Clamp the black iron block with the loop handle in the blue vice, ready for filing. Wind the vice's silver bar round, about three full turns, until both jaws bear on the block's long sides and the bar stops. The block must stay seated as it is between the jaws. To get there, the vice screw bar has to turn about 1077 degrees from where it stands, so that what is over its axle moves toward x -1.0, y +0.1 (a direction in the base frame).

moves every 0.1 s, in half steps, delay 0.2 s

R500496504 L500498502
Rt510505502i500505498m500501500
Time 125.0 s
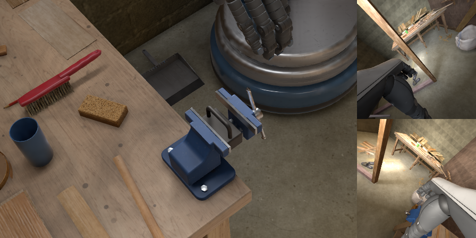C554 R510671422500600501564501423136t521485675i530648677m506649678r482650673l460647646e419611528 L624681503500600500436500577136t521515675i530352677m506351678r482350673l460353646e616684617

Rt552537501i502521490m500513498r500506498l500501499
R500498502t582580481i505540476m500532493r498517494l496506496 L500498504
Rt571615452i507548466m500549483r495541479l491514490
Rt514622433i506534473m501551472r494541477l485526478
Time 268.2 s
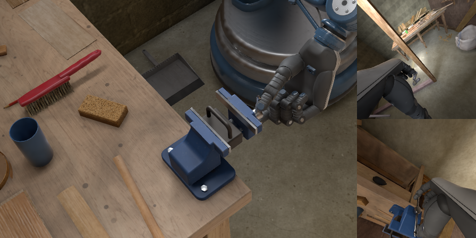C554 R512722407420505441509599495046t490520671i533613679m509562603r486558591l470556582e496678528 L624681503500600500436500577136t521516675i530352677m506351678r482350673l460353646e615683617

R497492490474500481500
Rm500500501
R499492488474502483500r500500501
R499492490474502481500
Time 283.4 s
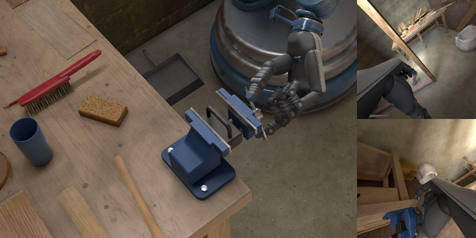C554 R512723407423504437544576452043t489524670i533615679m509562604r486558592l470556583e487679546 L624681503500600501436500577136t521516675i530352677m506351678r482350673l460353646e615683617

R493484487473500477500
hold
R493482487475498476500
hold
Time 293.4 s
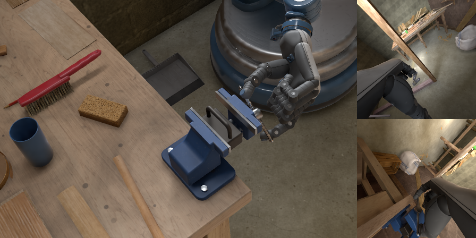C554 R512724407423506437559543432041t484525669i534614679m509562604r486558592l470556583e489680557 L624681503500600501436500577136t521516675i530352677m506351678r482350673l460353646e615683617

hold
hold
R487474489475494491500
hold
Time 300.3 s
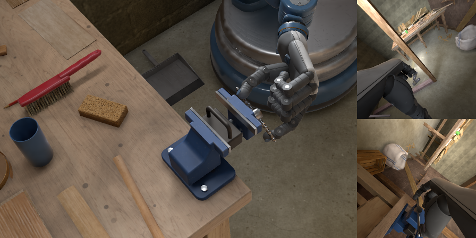C554 R513725406423508437564517425041t483525668i534613679m509562604r486558592l470556583e492681561 L624681503500600501436500577136t521516675i530352677m506351678r482350673l460353646e615683617

R479470490478496502500
R481470490478496502500
R481470492478496500500
hold
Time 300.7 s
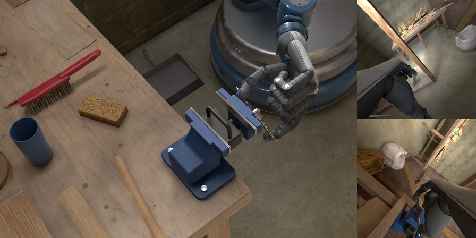C554 R513725406423507436564515425040t483526668i535613679m509562604r486558592l470556583e492681561 L624681503500600501436500577136t521516675i530352677m506351678r482350673l460353646e615683617

R479470490478496502500
R479470490478496502500
hold
R481470492478496500500
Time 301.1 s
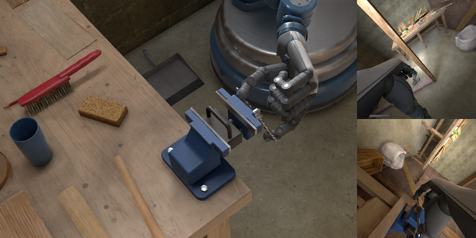C554 R513725406423507436564513424040t483526668i535613679m509562604r486558592l470556583e492681561 L624681503500600501436500577136t521516675i530352677m506351678r482350673l460353646e615683617

hold
R481470492478496500500
R481470490478496500500
R481470490478496500500
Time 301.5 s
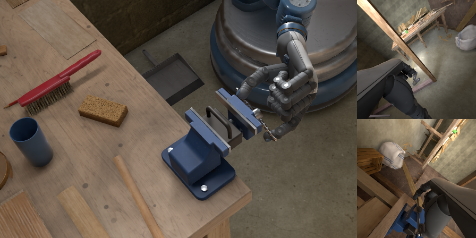C554 R513725406424507436564512424040t483526668i535613679m509562604r486558592l470556583e492681562 L624681503500600501436500577136t521516675i530352677m506351678r482350673l460353646e615683617

R479470492478496500500
hold
hold
hold
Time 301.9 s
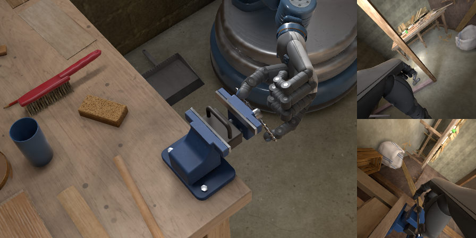C554 R513725406424506436565511424040t483526668i535613679m509562604r486558592l470556583e492681561 L624681503500600501436500577136t521516675i530352677m506351678r482350673l460353646e615683617

R481470490
hold
hold
R481472490478496498500
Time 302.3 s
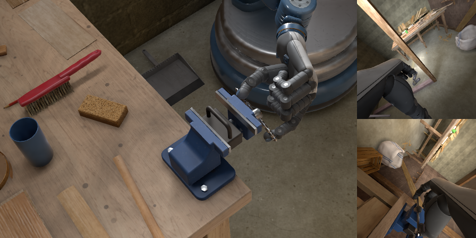C554 R513725406424505436564511424040t484526669i535614679m509562604r486558592l470556583e492681561 L624681503500600501436500577136t521516675i530352677m506351678r482350673l460353646e615683617

hold
R481470490
hold
hold
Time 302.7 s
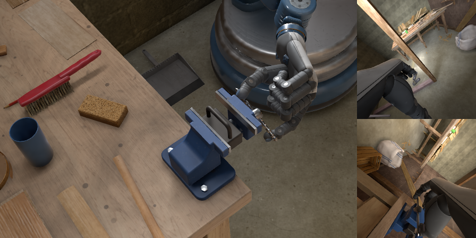C554 R513725406424505435565510424040t485526669i535614679m509562604r486558592l470556583e491681561 L624681503500600501436500577136t521516675i530352677m506351678r482350673l460353646e615683617

hold
R481470488479498496500
hold
R481470488479496496500
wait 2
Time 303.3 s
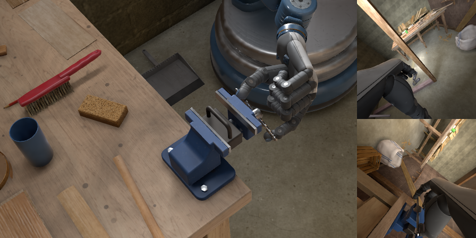C554 R513724406424505436564510424041t485526669i535614679m509562604r486558592l470556583e492681561 L624681503500600501436500577136t521516675i530352677m506351678r482350673l460353646e615683617

hold
R479470488479496496500
hold
hold
hold
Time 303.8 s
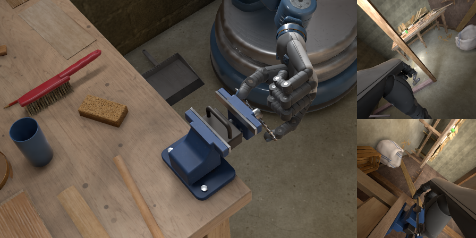C554 R513724406424505435565509424041t486526669i535614679m509562604r486558592l470556583e491681561 L624681503500600501436500577136t521516675i530352677m506351678r482350673l460353646e615683617

R479470488477496496500
hold
hold
R479470488479498496500
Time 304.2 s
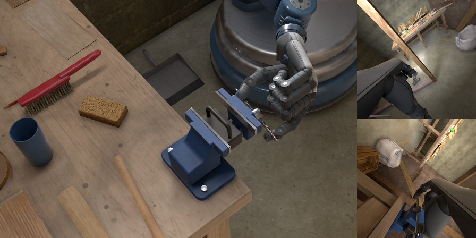C554 R513724406424504435565507424041t486526669i535614679m509562604r486558592l470556583e491681561 L624681503500600501436500577136t521516675i530352677m506351678r482350673l460353646e615683617

R479470488477498496500
hold
R479470488477496496500
R479470488477498494500
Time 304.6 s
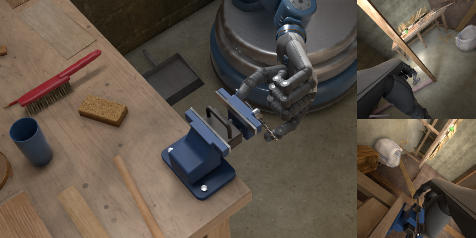C554 R513724406424504435565506424041t486526669i535614679m509562604r486558592l470556583e491681561 L624681503500600501436500577136t521516675i530352677m506351678r482350673l460353646e615683617

hold
hold
R479470488477498496500
hold
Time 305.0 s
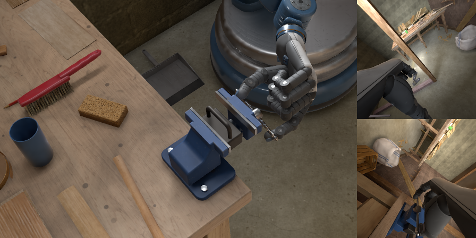C554 R513724406424505435565505424041t486526669i535614679m509562604r486558592l470556583e491681561 L624681503500600501436500577136t521516675i530352677m506351678r482350673l460353646e615683617

R479470488477498496500
R479470488477498496500
hold
R479470490477498494500
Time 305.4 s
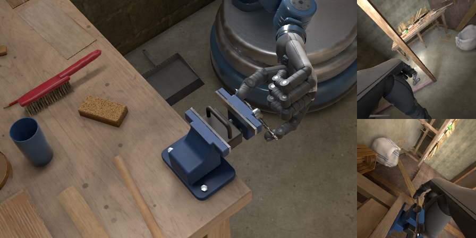C554 R513724406424504435565503424041t486525669i536614679m509562604r486558592l470556583e491681560 L624681503500600501436500577136t521516675i530352677m506351678r482350673l460353646e615683617

hold
R479470488477498494500
R479472488475498497500
hold
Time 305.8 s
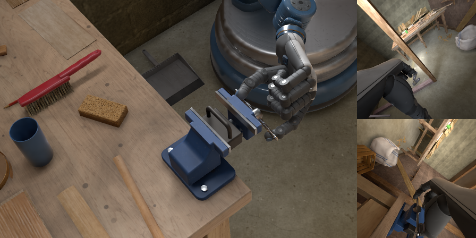C554 R513724406424505435565502424041t486526669i536614679m509562604r486558592l470556583e491681560 L624681503500600501436500577136t521516675i530352677m506351678r482350673l460353646e615683617

R477472490477498496500
R477470490477498494500
hold
hold
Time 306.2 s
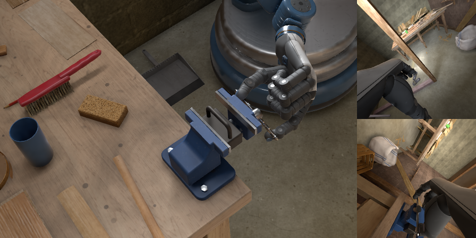C554 R513724406424504435565500424040t486526669i536614679m509562604r486558592l470556583e490681560 L624681503500600501436500577136t521516675i530352677m506351678r482350673l460353646e615683617

R479472488477498496500
R479472488475498495500
hold
R479472490477498494500
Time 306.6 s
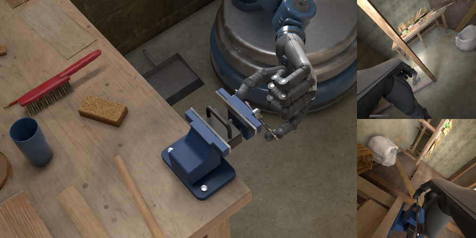C554 R513724406424504435565499424040t486526669i536614679m509562604r486558592l470556583e490681560 L624681503500600501436500577136t521516675i530352677m506351678r482350673l460353646e615683617

R479472490477498494500
hold
R479472490475498495500
hold
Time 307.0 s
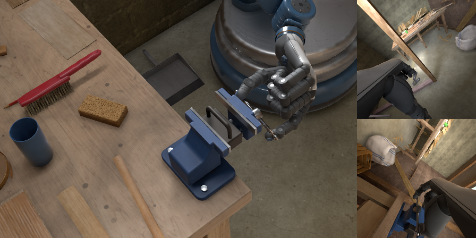C554 R513724406424504435565498424040t486526669i537614679m509562604r486558592l470556583e490681560 L624681503500600501436500577136t521516675i530352677m506351678r482350673l460353646e615683617

hold
R477472490477498494500
hold
R479472490475498493500
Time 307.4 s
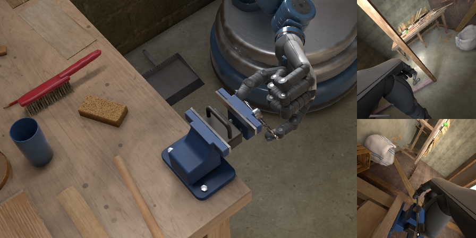C554 R513724406424503435565496424040t486526669i537614679m509562604r486558592l470556583e489681559 L624681503500600501436500577136t521516675i530352677m506351678r482350673l460353646e615683617

hold
hold
R477472490477500494500
hold
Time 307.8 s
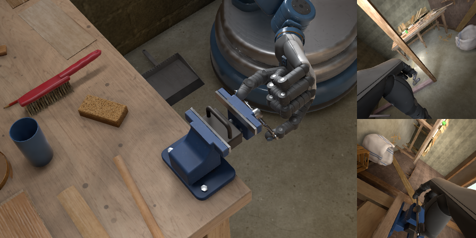C554 R513724406424503435565494424040t486527669i538614679m509562604r486558592l470556583e489680559 L624681503500600501436500577136t521516675i530352677m506351678r482350673l460353646e615683617

R479474490475498493500
hold
hold
R477472490477500492500
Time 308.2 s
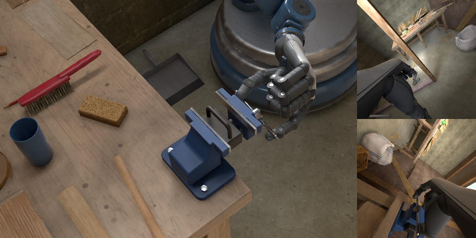C554 R513724406424502435565493424040t486527669i538614679m509562604r486558592l470556583e489680559 L624681503500600501436500577136t521516675i530352677m506351678r482350673l460353646e615683617

R477472490475500493500
hold
R479474490475498493500
hold
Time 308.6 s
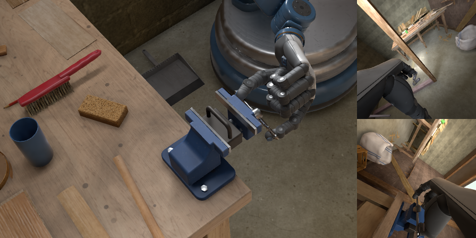C554 R513724406424502435565492424040t486527669i538614679m509562604r486558592l470556583e489680558 L624681503500600501436500577136t521516675i530352677m506351678r482350673l460353646e615683617

R479472490477500490500
R479472490477500490500
R479474490475498491500
hold
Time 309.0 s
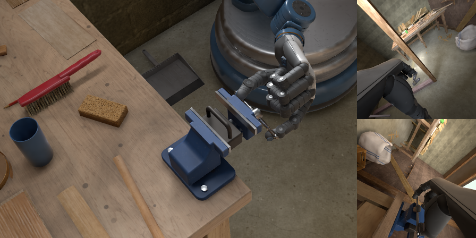C554 R513724406424502435565491424040t486527669i538614679m509562604r486558592l470556583e489680558 L624681503500600501436500577136t521516675i530352677m506351678r482350673l460353646e615683617

hold
R477474490477500492500
hold
hold
R479474490477498490500
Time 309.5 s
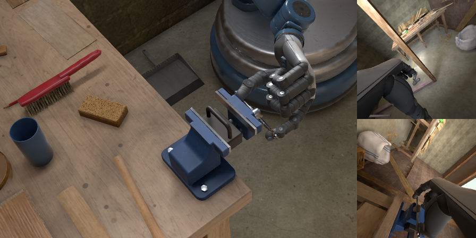C554 R513724406424502435565489425039t486527669i538614679m509562604r486558592l470556583e489680558 L624681503500600501436500577136t521516675i530352677m506351678r482350673l460353646e615683617

hold
R479474490477500490500
hold
R477474490477498490500
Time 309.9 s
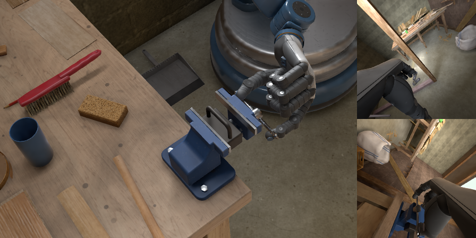C554 R513724406424502435565489425040t487527669i538614679m509562604r486558592l470556583e488680558 L624681503500600501436500577136t521516675i530352677m506351678r482350673l460353646e615683617

hold
R477474488
R477474488477500490500
hold
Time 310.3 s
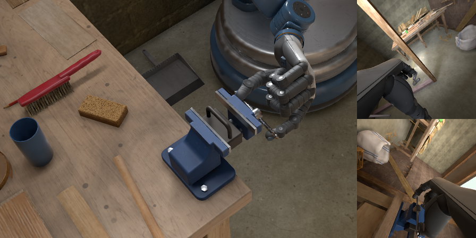C554 R513724406424501435565488425040t487527669i538614679m509562604r486558592l470556583e488680557 L624681503500600501436500577136t521516675i530352677m506351678r482350673l460353646e615683617

R477474488475498491500
hold
hold
hold
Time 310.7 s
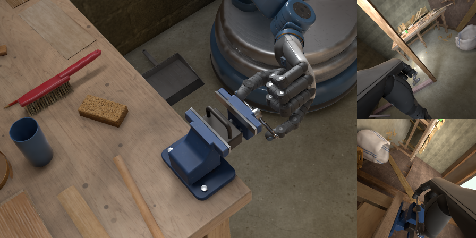C554 R513724406424501435565487425040t487527669i538614679m509562604r486558592l470556583e488680557 L624681503500600501436500577136t521516675i530352677m506351678r482350673l460353646e615683617

hold
R477474488477500488500
hold
R477474488477498488500
hold
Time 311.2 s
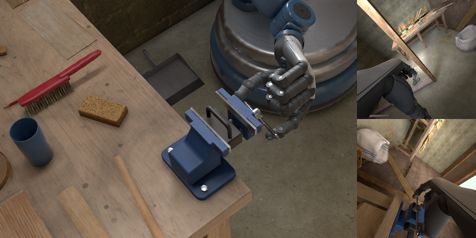C554 R513724406424500435564487425040t487527669i538614679m509562604r486558592l470556583e488680557 L624681503500600501436500577136t521516675i530352677m506351678r482350673l460353646e615683617

hold
R477474488477500488500
R477474488475498489500
hold
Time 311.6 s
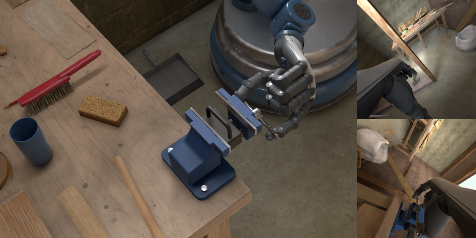C554 R513724406424501435564486425040t487527669i538614679m509562604r486558592l470556583e488680557 L624681503500600501436500577136t521516675i530352677m506351678r482350673l460353646e615683617

hold
R477474488477500488500
R477474488475500489500
hold
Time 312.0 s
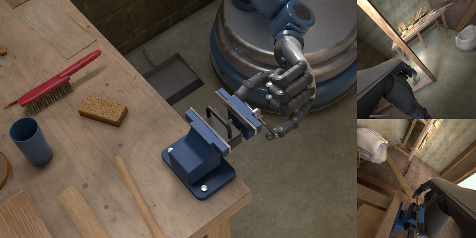C554 R513724406424500435565485425040t487527669i538614679m509562604r486558592l470556583e488680556 L624681503500600501436500577136t521516675i530352677m506351678r482350673l460353646e615683617

hold
R477474488474500487500
hold
hold
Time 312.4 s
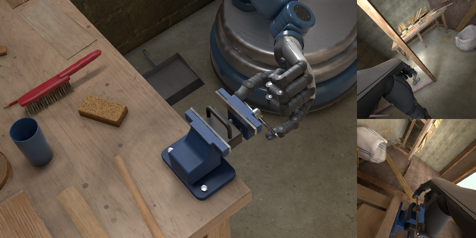C554 R513724406424500435564484425040t487527669i538614679m509562604r486558592l470556583e488680556 L624681503500600501436500577136t521516675i530352677m506351678r482350673l460353646e615683617

hold
R477474488475500489500
R477474488474498487500
hold
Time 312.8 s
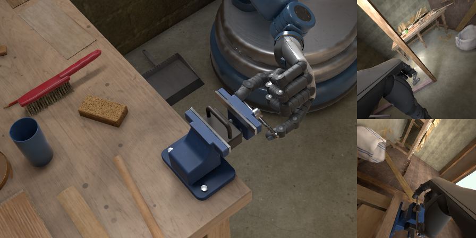C554 R513724406424500435564482425040t487527670i539614679m509562604r486558592l470556583e488680556 L624681503500600501436500577136t521516675i530352677m506351678r482350673l460353646e615683617

R477474488474500487500
hold
hold
R475474489475500489500
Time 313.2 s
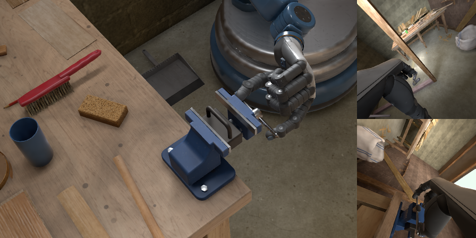C554 R513724406424500435564480426039t487527669i539614679m509562604r486558592l470556583e488680555 L624681503500600501436500577136t521516675i530352677m506351678r482350673l460353646e615683617

hold
R477474488474500487500
hold
R477474490474498487500
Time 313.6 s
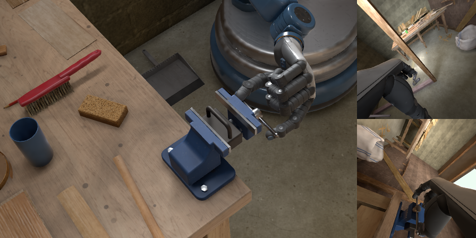C554 R513724406424500435564480426040t487527669i539614679m509562604r486558592l470556583e488680555 L624681503500600501436500577136t521516675i530352677m506351678r482350673l460353646e615683617

hold
R475474489474500487500
R477474488474500487500
hold
R477474488474500487500
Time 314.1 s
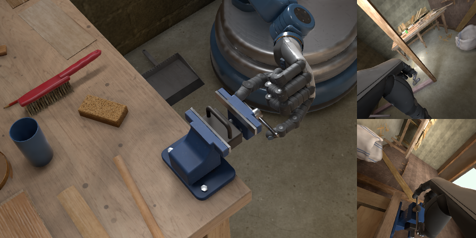C554 R513724406424500435564478426039t487528669i539614679m509562604r486558592l470556583e488680555 L624681503500600501436500577136t521516675i530352677m506351678r482350673l460353646e615683617

hold
R475474491474500487500
hold
R477474488474500487500
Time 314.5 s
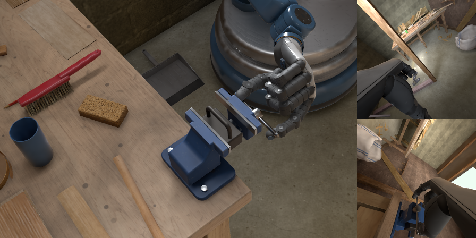C554 R513724406424499435564477426039t487527669i539614679m509562604r486558592l470556583e488680554 L624681503500600501436500577136t521516675i530352677m506351678r482350673l460353646e615683617

R477474488472500485500
hold
hold
hold
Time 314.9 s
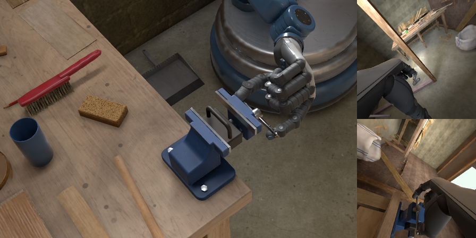C554 R513724406424499435563476427039t487528669i540614679m509562604r486558592l470556583e488680554 L624681503500600501436500577136t521516675i530352677m506351678r482350673l460353646e615683617

R475476491474500485500
hold
hold
R477476488474500487500
